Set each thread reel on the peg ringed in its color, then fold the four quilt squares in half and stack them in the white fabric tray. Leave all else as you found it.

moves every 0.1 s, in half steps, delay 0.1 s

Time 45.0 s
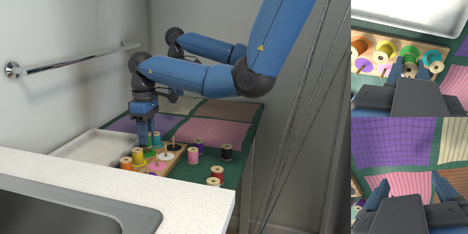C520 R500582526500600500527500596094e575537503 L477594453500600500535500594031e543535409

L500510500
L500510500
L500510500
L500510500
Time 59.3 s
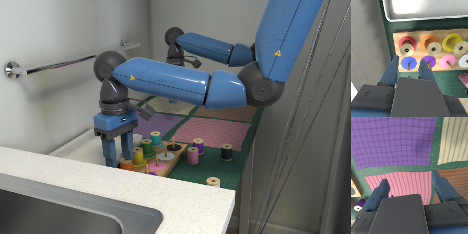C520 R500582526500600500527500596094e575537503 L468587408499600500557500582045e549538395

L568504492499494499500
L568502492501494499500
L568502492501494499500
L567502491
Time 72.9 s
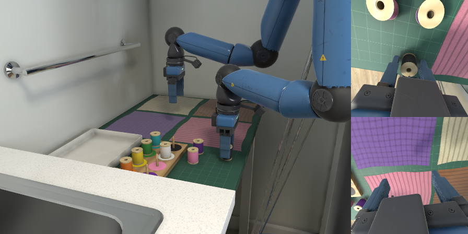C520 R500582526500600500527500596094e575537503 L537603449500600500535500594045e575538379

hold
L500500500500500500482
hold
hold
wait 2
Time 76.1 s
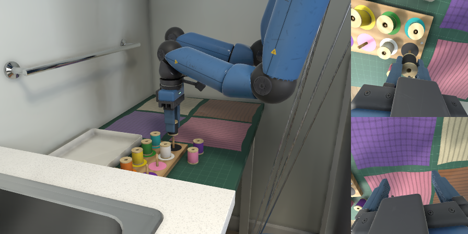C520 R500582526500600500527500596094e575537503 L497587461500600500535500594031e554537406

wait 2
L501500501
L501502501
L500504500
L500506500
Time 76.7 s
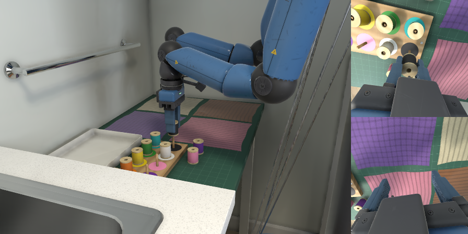C520 R500582526500600500527500596094e575537503 L497588461500600500535500594031e554537406

L500508500
L501510501
L500512500500502500500
L500510500
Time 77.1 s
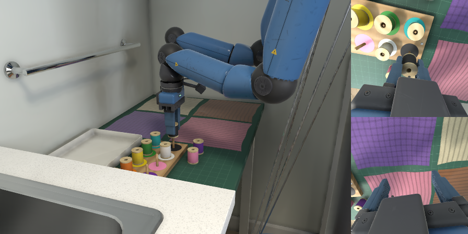C520 R500582526500600500527500596094e575537503 L497590462500600500535500594031e554537406

L500510500
L500510500
L501510499
L501510499
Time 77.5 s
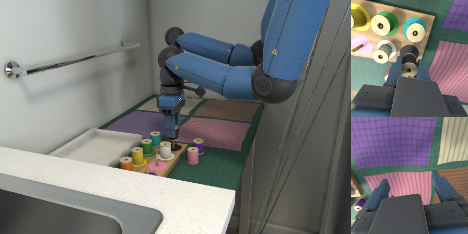C520 R500582526500600500527500596094e575537503 L497592462500600500536500593031e554538406

L500510500
L500510500
L500510500
L500510500
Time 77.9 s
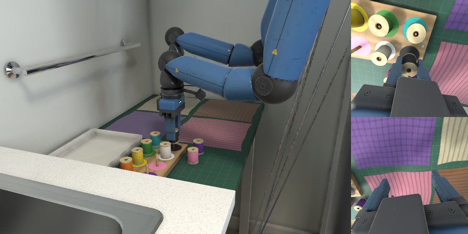C520 R500582526500600500527500596094e575537503 L497595462500600500536500593031e554538406

L500510500
L500508500
L500508500
L500510500
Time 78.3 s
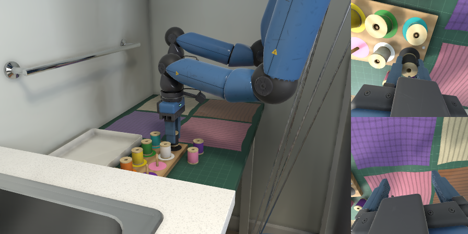C520 R500582526500600500527500596094e575537503 L497597462500600500536500593031e554538406

L500510500
L500508500
hold
L500502500
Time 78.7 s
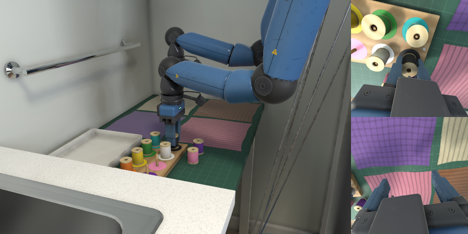C520 R500582526500600500527500596094e575537503 L497599462500600500536500593031e554538406

hold
hold
hold
L501500499500500500514
hold
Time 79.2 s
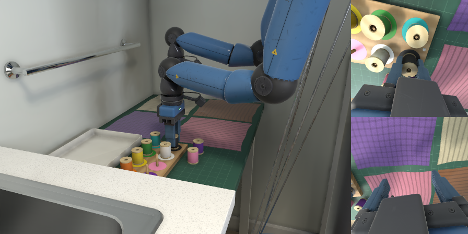C520 R500582526500600500527500596094e575537503 L497599462500600500536500593031e554538406

hold
hold
hold
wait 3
L501490501
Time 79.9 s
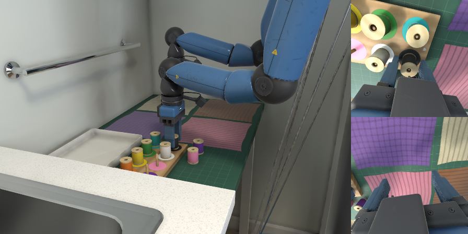C520 R500582526500600500527500596094e575537503 L497600461500600500536500593045e554538406

L500480500
L500466500
L501456499
L508454490
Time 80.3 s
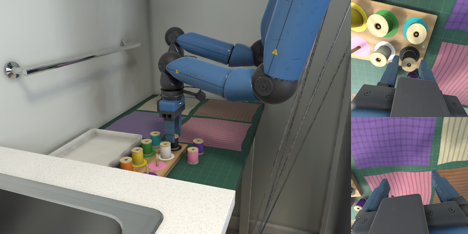C520 R500582526500600500527500596094e575537503 L497592461500600500536500593045e554538406

L518458478
L532476463
L541496452
L544506450501498499500
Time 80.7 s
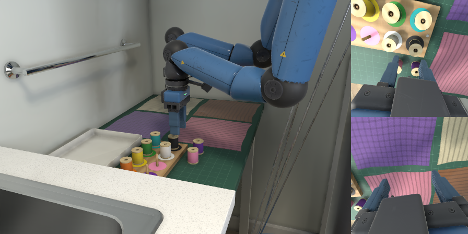C520 R500582526500600500527500596094e575537503 L503587454500600500536500593045e561539399

L542508451
L535516461
L524526473
L513526485
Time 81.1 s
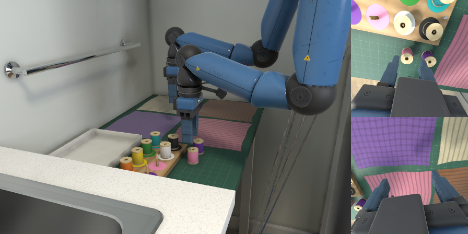C520 R500582526500600500527500596094e575537503 L511591445500600501535499594045e569540391

L504522496
L500512500
hold
hold
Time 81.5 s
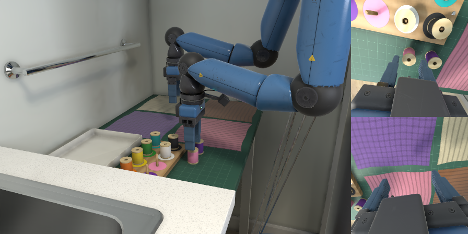C520 R500582526500600500527500596094e575537503 L511594445500600501535499594045e570540391

L501506499
L501512499
L500520500
L500526500
L500530500499500501500
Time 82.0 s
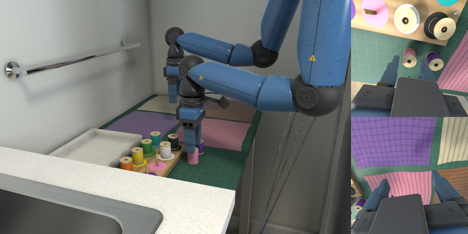C520 R500582526500600500527500596094e575537503 L511597445500600500535499594045e570540390

L500528500
L500520500
L501514499
L500508500
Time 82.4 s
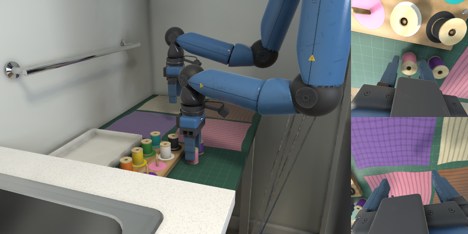C520 R500582526500600500527500596094e575537503 L511603445500600500535500594045e570540390

L500502500
hold
hold
L500500500500500500482
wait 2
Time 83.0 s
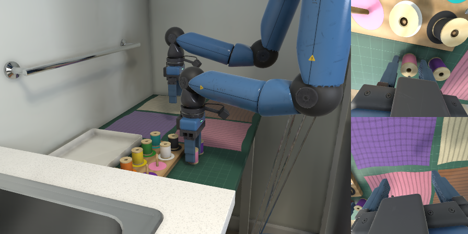C520 R500582526500600500527500596094e575537503 L511603445500600500535500594045e570540390

hold
hold
hold
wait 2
L501490499
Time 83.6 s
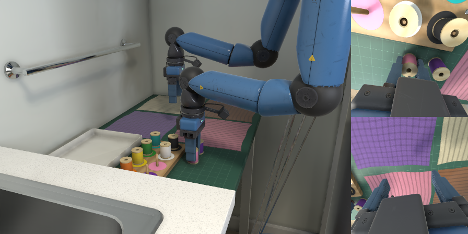C520 R500582526500600500527500596094e575537503 L511603445500600500535500594031e570540390

L501478499
L500464500
L500452500
L497442500
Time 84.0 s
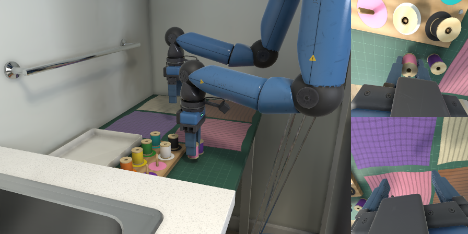C520 R500582526500600500527500596094e575537503 L511596445499600500535500594031e570540390

L494438497
L476450489
L456466481
L442484474
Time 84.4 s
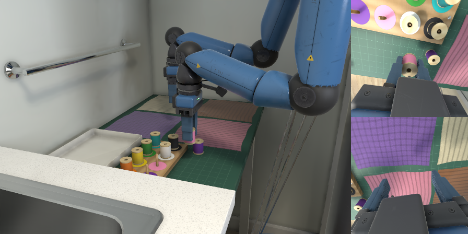C520 R500582526500600500527500596094e575537503 L506585442500600500535500594031e568540393

L436496471500502500500
L438500470
L439500471
L445502475
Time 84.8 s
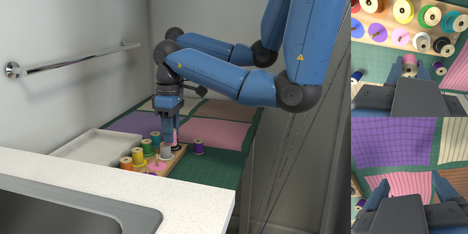C520 R500582526500600500527500596094e575537503 L492585436500600500536499593031e561539397

L454506479
L472512487
L489514494
L499510499
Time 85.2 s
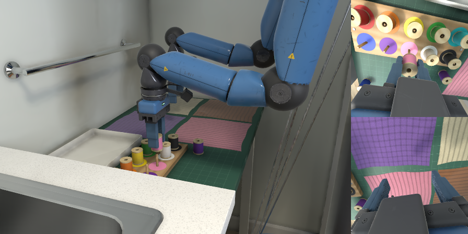C520 R500582526500600500527500596094e575537503 L485587433500600500536500593031e557539398

hold
hold
hold
L500500500
L500502500
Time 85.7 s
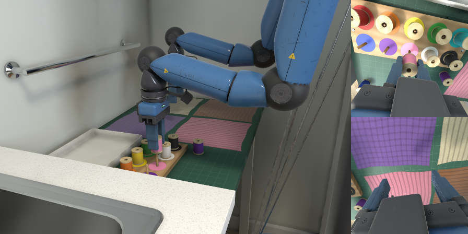C520 R500582526500600500527500596094e575537503 L486588433500600500536500593031e557539398

L500502500
L500504500
L500506500500498500500
L500508500
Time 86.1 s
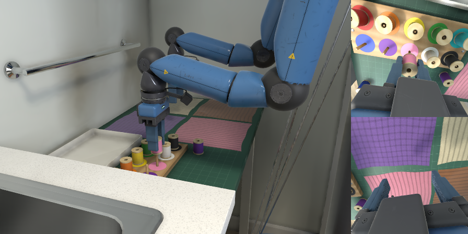C520 R500582526500600500527500596094e575537503 L485589433500600500535500594031e557539398

L500510500
L501510499
L501510499
L500510500
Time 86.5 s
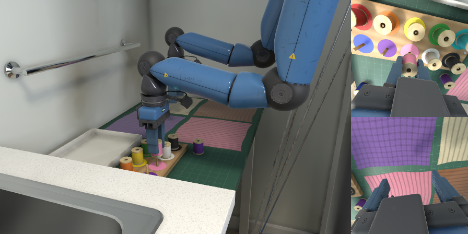C520 R500582526500600500527500596094e575537503 L486591432500600500535500594031e557539398

L500510500
L500510500
L500510500
L500510500
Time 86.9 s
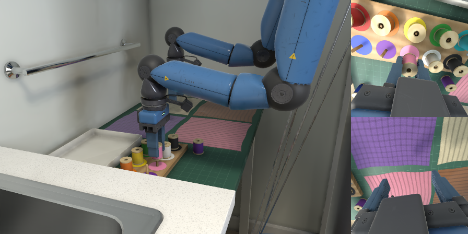C520 R500582526500600500527500596094e575537503 L485593433500600500535500594031e557539398

L500510500
L500510500
L500510500
L501510499
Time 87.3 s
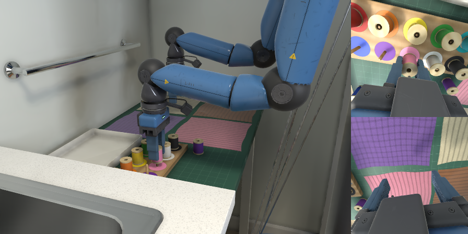C520 R500582526500600500527500596094e575537503 L485596433500600500535500594031e557539398

L500510500
L500510500
L501508501
L503508500
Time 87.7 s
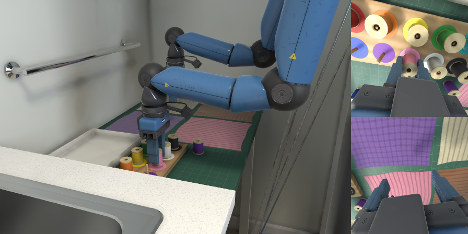C520 R500582526500600500527500596094e575537503 L485598433500600500535500594031e557539397

L500508500
L500506500
hold
L500502500
hold
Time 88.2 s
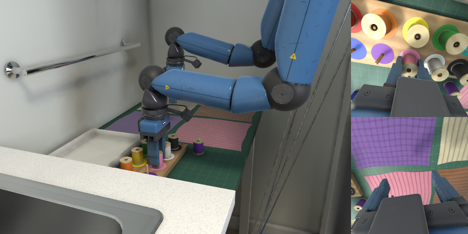C520 R500582526500600500527500596094e575537503 L486599433500600500535500594031e558539397

hold
L500502500499500499514
hold
hold
hold
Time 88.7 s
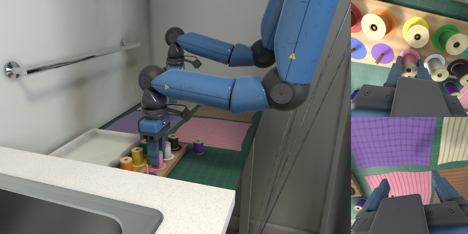C520 R500582526500600500527500596094e575537503 L486599433500600499535500594031e557539398

hold
hold
hold
hold
L500488500
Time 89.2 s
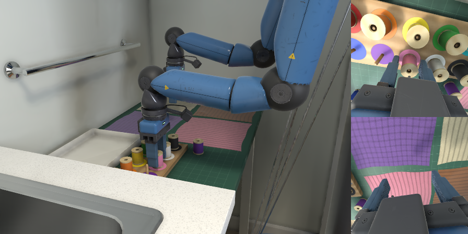C520 R500582526500600500527500596094e575537503 L486600433500600499535500594045e557539398

L500476500
L501464499503500500500
L503456500
L514452512
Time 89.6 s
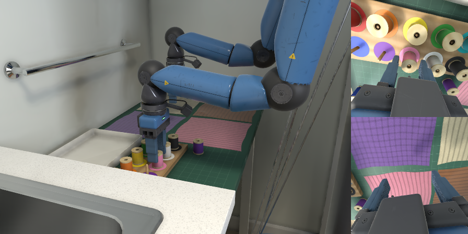C520 R500582526500600500527500596094e575537503 L486594432500600501535499594045e558539397

L527458524
L542476535
L550494544
L553502547
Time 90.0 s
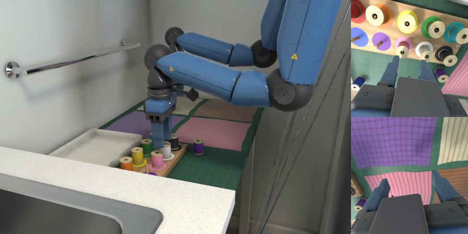C520 R500582526500600500527500596094e575537503 L493587439500600501535499594045e561539397

L554504545
L554504545
L553502547
L554502548
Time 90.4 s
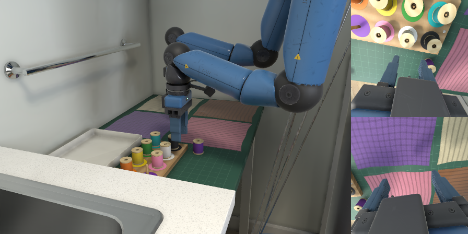C520 R500582526500600500527500596094e575537503 L505587449500600500535500594045e564539396

L553504547500502500500
L544512536
L533522527
L516524515
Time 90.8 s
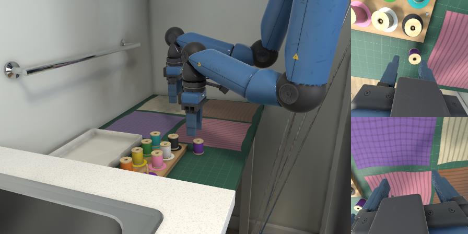C520 R500582526500600500527500596094e575537503 L515589458500600500536500593045e565540396

L505522506
L501512501
hold
hold
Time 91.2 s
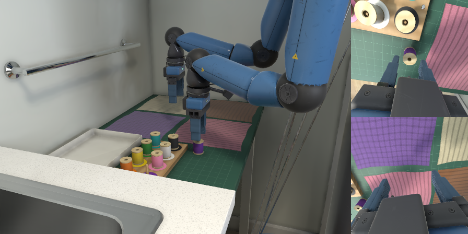C520 R500582526500600500527500596094e575537503 L516593459500600500536500593045e565540396

L500506500
L500514500
L500520500
L500526500
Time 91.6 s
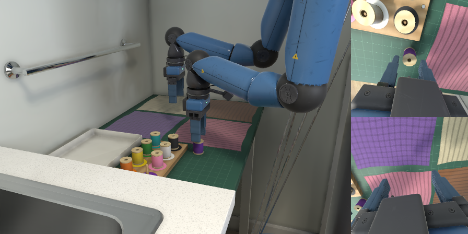C520 R500582526500600500527500596094e575537503 L516595460500600500536500593045e565540396

L500530500
L500530500
L500522500
L500514500
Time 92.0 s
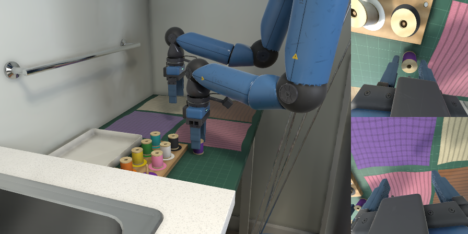C520 R500582526500600500527500596094e575537503 L516602460500600500536500593045e565540396

L500508500
hold
hold
L500498500500498500482
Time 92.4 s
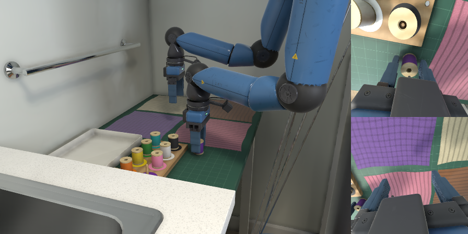C520 R500582526500600500527500596094e575537503 L516603460500600500536500593045e565540396

hold
hold
L500500500
hold
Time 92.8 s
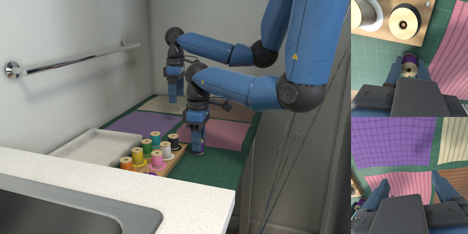C520 R500582526500600500527500596094e575537503 L516603460500600500535500594033e565539396

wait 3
L500490500
L500480500
L500468500
L501456499
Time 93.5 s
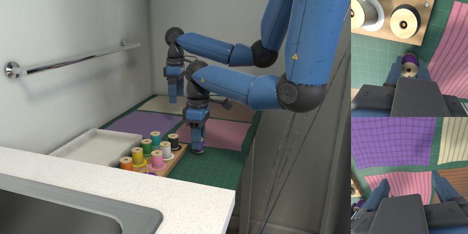C520 R500582526500600500527500596094e575537503 L516600460500600500535500594033e565540396

L500444500
L497440497
L485450484
L472464469
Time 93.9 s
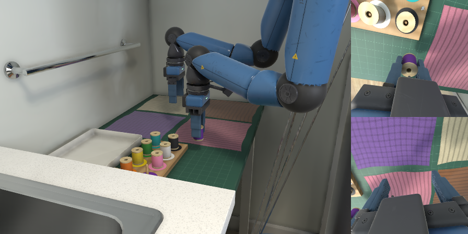C520 R500582526500600500527500596094e575537503 L516588459500600501535500594033e565539396

L462480458
L459494451
L457500450
L456500451
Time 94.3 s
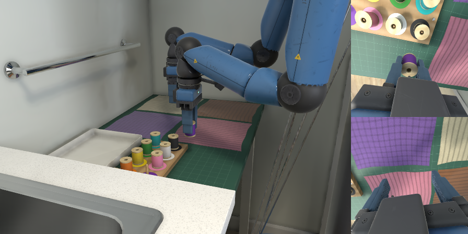C520 R500582526500600500527500596094e575537503 L507585449500600501535499594033e565540395

L456500451
L457500453
L457500453
L456500451
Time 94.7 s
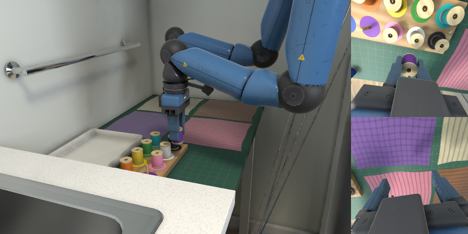C520 R500582526500600500527500596094e575537503 L498585438500600501535499594033e563539395

L456500451500502500500
L456500451
L457500450499500501500
L457498453
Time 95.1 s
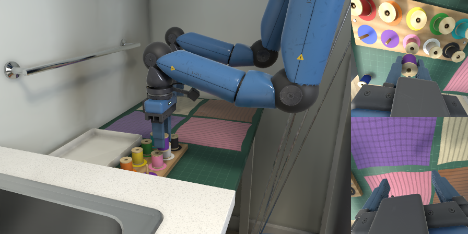C520 R500582526500600500527500596094e575537503 L488585427501600501536499593033e559539396

L462502458
L469506466
L481512479
L495516491
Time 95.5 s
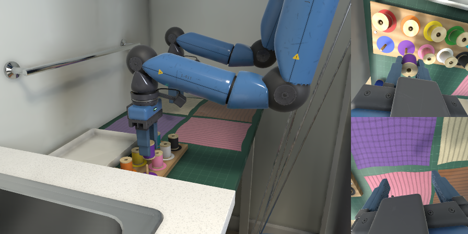C520 R500582526500600500527500596094e575537503 L480586419500600501536499593033e556539396

L499510499
hold
hold
hold
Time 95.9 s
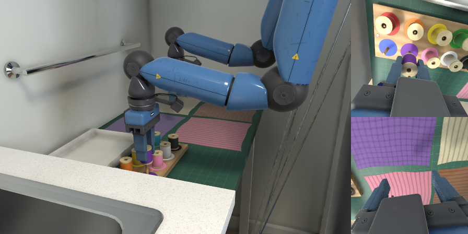C520 R500582526500600500527500596094e575537503 L479588418500600500536500593033e556539396

L501500499
L501502499
L501504499
L501506499
L501506499
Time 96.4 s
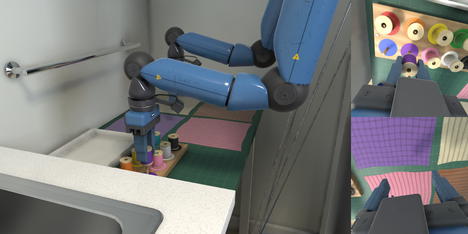C520 R500582526500600500527500596094e575537503 L480589418500600500536500593033e556539396

L500508500
L500510500
L501510501
L501510501
